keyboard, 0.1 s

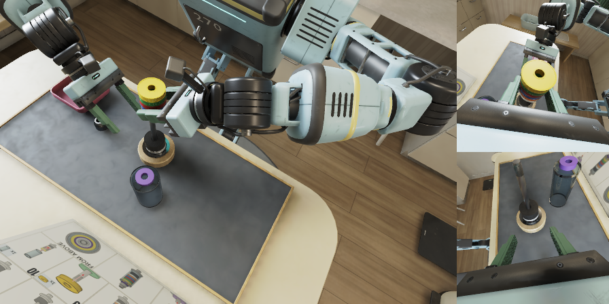R -158 541 361, 60 70 -39, -50 -6 -87, 68. L -78 420 315, -74 57 35, 43 0 90, 47. Base. Camera 1476, 14 87 47, 99 -16 0

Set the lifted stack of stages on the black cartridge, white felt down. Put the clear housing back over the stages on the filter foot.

R> a6 w2 i1 q1 j2 L> a2 f6 w1 x10
